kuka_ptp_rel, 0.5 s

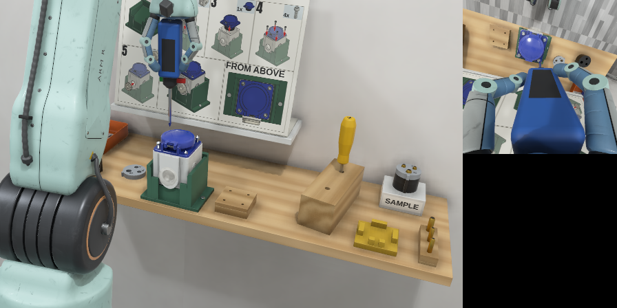R joints -7 6 86 -1 83 -67, 425 54 283, -9 0 -100, 26 96 -2, 42, tips 0 -26 145, 35 9 147, -15 19 144. Torso joints 205. Base. Camera -474 -350 591, 85 26 -46, 32 -95 6

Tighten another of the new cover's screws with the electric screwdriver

PTP_REL {A1 0.18, A2 1.10, A3 2.41, A4 0.01, A5 -2.79, A6 -0.35}
GRIP(26.7)
